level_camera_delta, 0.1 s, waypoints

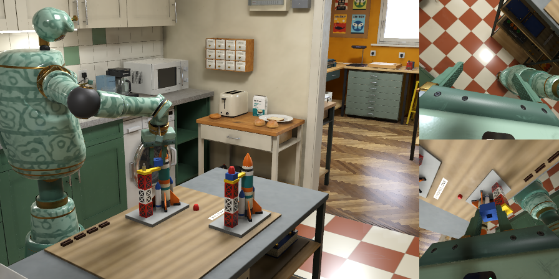R -185 503 1505, -8 97 23, -94 1 -35, 31. L -609 488 2229, 50 87 -4, -8 0 -100, 110. Base. Camera 759, 0 27 96, 100 0 0

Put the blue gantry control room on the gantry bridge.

R486490514500479501469 L500500501500500501500 B500500501
